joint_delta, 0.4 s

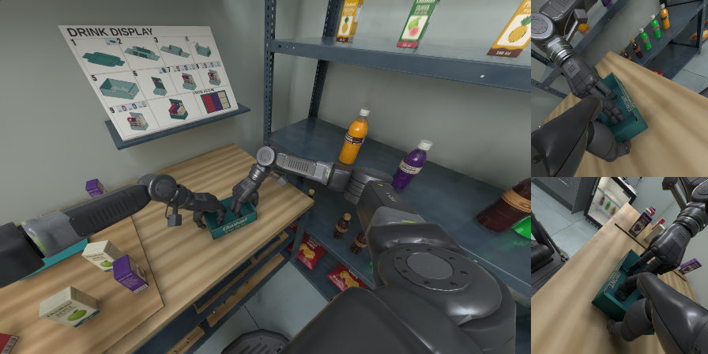R joints 59 52 -62 87 105 -73 -67, 460 -230 16, 0 1 -100, -2 100 1, 44, tips 15 17 124, 24 77 125, 6 76 125, -10 40 66, -22 39 59. L joints 87 9 -101 74 110 -49 -38, 465 -96 35, 1 5 -100, 7 100 5, 36, tips 15 -22 124, 24 -72 125, 6 -75 125, -10 -40 66, -21 -39 60. Torso joints 309. Base. Head -34 40. Camera 77 -48 549, 62 -43 -66, -56 -83 2

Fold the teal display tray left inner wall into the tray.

R498498495498491501501499t500500500i501500500m499499501r500500500l500500500 L528450467465480450541496t500494500i500497500m500499500r500500500l501500500 B500500500
